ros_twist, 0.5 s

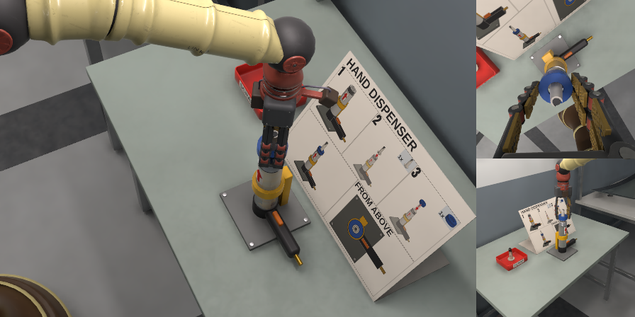R 645 -473 1026, -1 0 -100, -83 -56 1, 56. Camera 96 -819 2041, 41 32 -86, 65 -76 2

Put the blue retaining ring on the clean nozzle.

twist: {linear: {x: -0.003, y: 0.001, z: -0.050}, angular: {x: 0.00, y: 0.00, z: 0.00}}
gripper: {position: 0.046}
